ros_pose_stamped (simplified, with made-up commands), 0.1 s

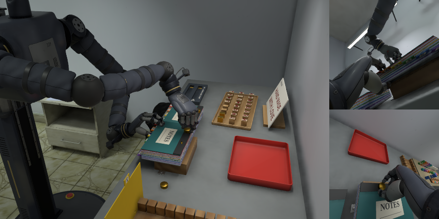R 619 85 891, 0 1 -100, 90 -44 -1, 11, tips 15 28 124, 15 66 126, 7 43 74, -10 40 65, -21 39 59. L 501 115 848, 99 2 -17, -17 -1 -99, 34, tips 15 -21 124, 24 -71 125, 6 -71 125, -11 -43 55, -22 -42 51. Base. Camera 846 -816 1433, -29 84 -45, 95 32 -2
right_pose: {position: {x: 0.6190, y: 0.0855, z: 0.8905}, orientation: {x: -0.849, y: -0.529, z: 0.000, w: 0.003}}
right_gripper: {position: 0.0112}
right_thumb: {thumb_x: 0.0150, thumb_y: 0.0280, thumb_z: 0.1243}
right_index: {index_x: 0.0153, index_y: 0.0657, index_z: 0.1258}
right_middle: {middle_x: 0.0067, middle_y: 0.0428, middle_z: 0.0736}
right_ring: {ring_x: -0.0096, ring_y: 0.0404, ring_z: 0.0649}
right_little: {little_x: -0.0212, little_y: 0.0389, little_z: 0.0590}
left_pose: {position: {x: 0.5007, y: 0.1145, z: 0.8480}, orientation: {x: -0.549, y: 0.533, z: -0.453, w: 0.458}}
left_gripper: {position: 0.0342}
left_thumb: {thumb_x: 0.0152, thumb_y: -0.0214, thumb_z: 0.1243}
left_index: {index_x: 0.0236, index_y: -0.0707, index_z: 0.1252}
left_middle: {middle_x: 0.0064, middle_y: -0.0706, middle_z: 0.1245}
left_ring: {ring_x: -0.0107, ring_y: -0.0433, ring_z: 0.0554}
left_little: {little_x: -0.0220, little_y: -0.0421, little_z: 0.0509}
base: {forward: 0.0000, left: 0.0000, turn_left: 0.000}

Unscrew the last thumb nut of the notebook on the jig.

right_pose: {position: {x: 0.6186, y: 0.0849, z: 0.8909}, orientation: {x: -0.852, y: -0.524, z: -0.001, w: 0.001}}
right_gripper: {position: 0.0079}
right_thumb: {thumb_x: 0.0150, thumb_y: 0.0290, thumb_z: 0.1243}
right_index: {index_x: 0.0153, index_y: 0.0619, index_z: 0.1256}
right_middle: {middle_x: 0.0066, middle_y: 0.0431, middle_z: 0.0743}
right_ring: {ring_x: -0.0097, ring_y: 0.0406, ring_z: 0.0660}
right_little: {little_x: -0.0210, little_y: 0.0389, little_z: 0.0595}
left_pose: {position: {x: 0.4997, y: 0.1144, z: 0.8484}, orientation: {x: -0.550, y: 0.534, z: -0.451, w: 0.457}}
left_gripper: {position: 0.0192}
left_thumb: {thumb_x: 0.0202, thumb_y: -0.0684, thumb_z: 0.1023}
left_index: {index_x: 0.0212, index_y: -0.0482, index_z: 0.1182}
left_middle: {middle_x: 0.0057, middle_y: -0.0505, middle_z: 0.1165}
left_ring: {ring_x: -0.0100, ring_y: -0.0437, ring_z: 0.0549}
left_little: {little_x: -0.0215, little_y: -0.0421, little_z: 0.0509}
